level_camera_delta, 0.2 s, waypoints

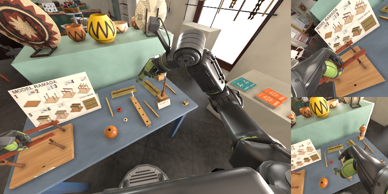R -24 250 344, -68 73 -6, 11 18 98, 19, tips 15 23 124, 15 71 125, 6 43 74, -10 40 66, -22 39 60. L -545 477 135, -2 100 2, 51 3 -86, 5, tips 15 -36 124, 24 -56 125, 6 -55 125, -10 -43 56, -22 -42 51. Base. Head -8 48. Camera 1422, 0 74 67, 100 0 0

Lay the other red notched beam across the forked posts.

R500500500t500500500i500500500m500500500r500500500l500500500 L487510493501505501495t500485495i498507497m500509496r500500500l501501501 B500500500
